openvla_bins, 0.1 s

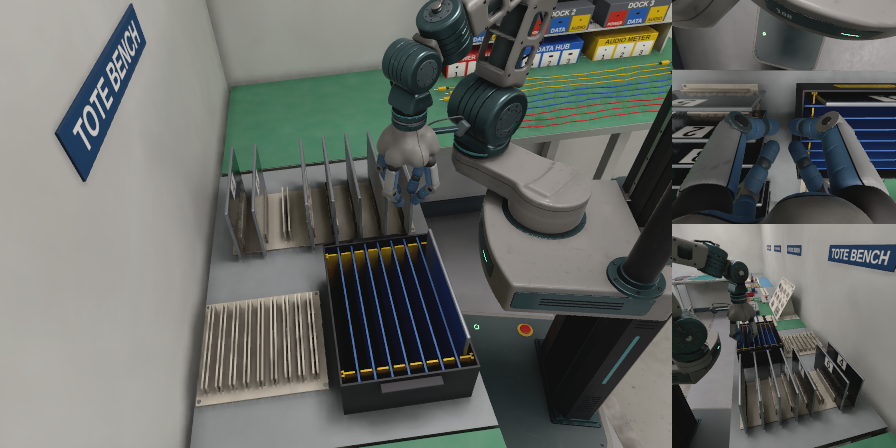R 137 -61 902, 7 71 70, -62 58 -53, 24, tips 0 -21 157, 22 0 157, 0 22 157, -22 0 157. Base. Camera 795, -7 -71 -70

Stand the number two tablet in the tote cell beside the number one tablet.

123 115 140 128 128 128 38 128 128 128 128 128 128 128 128 128 128 128 128 128 128 128
